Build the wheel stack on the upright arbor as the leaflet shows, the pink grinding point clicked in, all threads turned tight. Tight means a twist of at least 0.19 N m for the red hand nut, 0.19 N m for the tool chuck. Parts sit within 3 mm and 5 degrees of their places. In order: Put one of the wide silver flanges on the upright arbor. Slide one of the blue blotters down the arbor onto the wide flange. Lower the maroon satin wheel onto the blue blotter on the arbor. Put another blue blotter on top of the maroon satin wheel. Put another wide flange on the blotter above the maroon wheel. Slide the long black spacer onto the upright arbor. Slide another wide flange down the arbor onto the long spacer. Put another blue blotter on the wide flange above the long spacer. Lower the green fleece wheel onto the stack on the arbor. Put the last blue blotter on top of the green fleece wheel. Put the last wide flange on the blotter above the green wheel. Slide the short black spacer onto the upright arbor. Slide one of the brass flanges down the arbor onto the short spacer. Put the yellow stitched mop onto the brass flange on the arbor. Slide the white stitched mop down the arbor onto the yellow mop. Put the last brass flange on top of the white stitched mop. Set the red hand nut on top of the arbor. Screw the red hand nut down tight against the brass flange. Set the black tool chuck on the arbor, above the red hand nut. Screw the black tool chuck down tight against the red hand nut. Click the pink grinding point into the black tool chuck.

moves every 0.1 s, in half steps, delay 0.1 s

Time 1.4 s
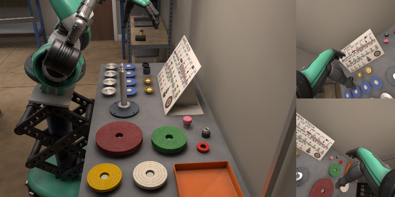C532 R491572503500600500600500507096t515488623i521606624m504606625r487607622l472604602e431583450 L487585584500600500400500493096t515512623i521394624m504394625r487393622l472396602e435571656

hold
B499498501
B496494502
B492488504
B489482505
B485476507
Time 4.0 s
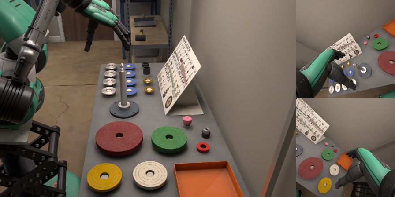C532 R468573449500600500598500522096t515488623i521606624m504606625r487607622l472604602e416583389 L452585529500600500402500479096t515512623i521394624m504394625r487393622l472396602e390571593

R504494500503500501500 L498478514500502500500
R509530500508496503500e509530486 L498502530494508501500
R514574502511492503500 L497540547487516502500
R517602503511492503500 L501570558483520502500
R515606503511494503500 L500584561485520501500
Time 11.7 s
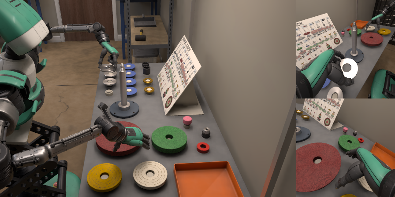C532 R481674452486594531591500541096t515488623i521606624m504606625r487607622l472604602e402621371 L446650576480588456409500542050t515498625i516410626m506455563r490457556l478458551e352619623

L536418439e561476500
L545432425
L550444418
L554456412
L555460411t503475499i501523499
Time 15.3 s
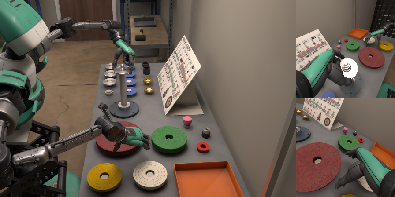C532 R481675452486594531591500541096t515488623i521606624m504606625r487607622l472604602e402621371 L469637539480588457410500543050t514498624i515410626m506455563r490457556l478458551e387612616

L502506499
L502512499
L500526500e495502503
L500544500
L500564500
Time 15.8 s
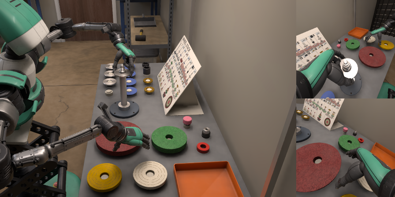C532 R481674452486594531591500541096t515488623i521606624m504606625r487607622l472604602e402621371 L469641539479588457410500543050t515498624i515410626m506455563r490457556l478458551e387612616

L500580500
L501588502
L500588500e498524501
L500588500e500522500
L500588500e502524499
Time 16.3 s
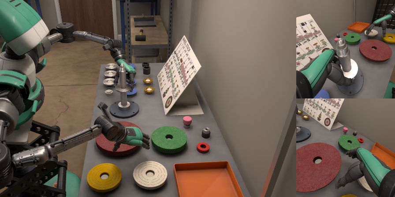C532 R481674452486594531591500541096t515488623i521606624m504606625r487607622l472604602e402621371 L469663539479588457410500543050t515498625i515410626m506455563r490457556l478458551e386619617

L500584500e504528498
L500570500e504524498
L500554500e504518498
L500538500t501481500i501517500e504510498
L500520500t500494500i500506500e501508497
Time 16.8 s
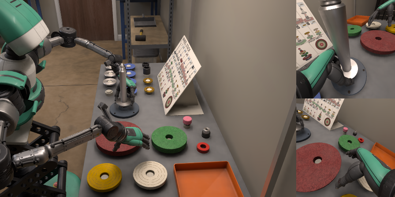C532 R481674452486594531591500541096t515488623i521606624m504606625r487607622l472604602e402621371 L469682539479588457410500543050t515498624i515410626m506455563r490457556l478458551e388625616

L500508500t500501500i500499500e500502500
L500500500t500501500i500499500
L500498500t500501500i500498500
Lt500502500i500498500
Lt500505500i500494500m500500502r500501501l500501501
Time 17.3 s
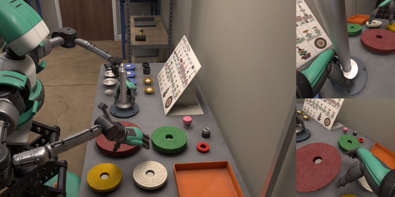C532 R481674452486594531591500541096t515488623i521606624m504606625r487607622l472604602e402621371 L469683539480588457410500543054t515501624i515408625m506455563r490457556l478458551e388626616

Lt500510499i500490499m500501506r500503503l500500503
Lt500507499m500502507r500502506l501502505
Lt500503500m500501507l500501503
Lm500500505r500500503l501502505
Lr500500502
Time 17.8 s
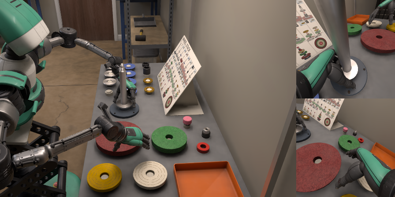C532 R481674452486594531591500541096t515488623i521606624m504606625r487607622l472604602e402621371 L469683539480588457410500543067t515510624i515398625m506457571r490460562l478460556e388626616

L499496503m500499502r500500502
L505482513r500500502
L508468529m500500501r500500502l500500501
L514462558r500500502
L518464583501500502500i500499500
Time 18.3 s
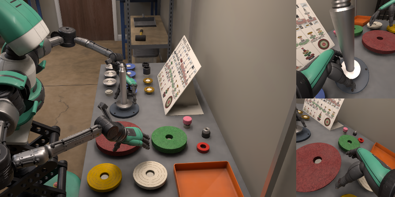C532 R481674452486594531591500541096t515488623i521606624m504606625r487607622l472604602e402621371 L471678545480588457409500543067t515509624i515397625m506456574r490460565l478461559e386625617

L521474602500500504500t500503499i500497499
L520484609500500504500
L519494612500500504500e498496501
L516496611502500504500
L515498600502500504500
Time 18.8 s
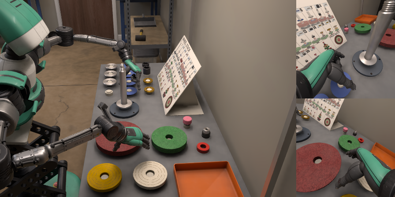C532 R481674452486594531591500541096t515488623i521606624m504606625r487607622l472604602e402621371 L476674570477587457409497542070t515512623i515398625m506457574r490460566l478461560e383624618

L511504582
L506512546
L497520513
L495514496
hold
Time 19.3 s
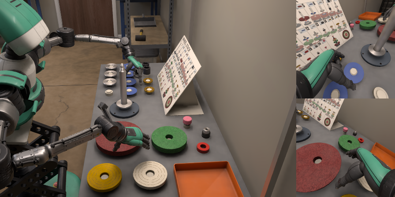C532 R481674452486594531591500541096t515488623i521606624m504606625r487607622l472604602e402621371 L477677584476587457409496542070t515512623i515398625m506457574r490460566l478461560e384626617

L499500498
hold
L500500500
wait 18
L495518494
L489536488
L485546483
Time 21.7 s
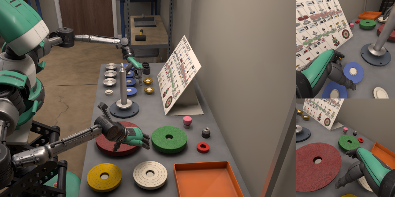C532 R481674452486594531591500541096t515488623i521606624m504606625r487607622l472604602e402621371 L477678583476587458409496542070t515512623i515398625m506457574r490460566l478461560e384626618

L486544482
L487540484
L490534485e498502501
L495518489
L498506496
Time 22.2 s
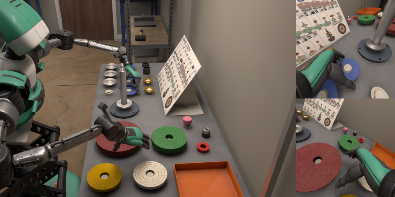C532 R481674452486594531591500541096t515488623i521606624m504606625r487607622l472604602e402621371 L473690578476587458410495542070t515512623i515398625m506457574r490460566l478461560e382629618

hold
Lt500493502i500503501
Lt500487502i500508501
Lt500485501i500511500
Lt500495500i500504500
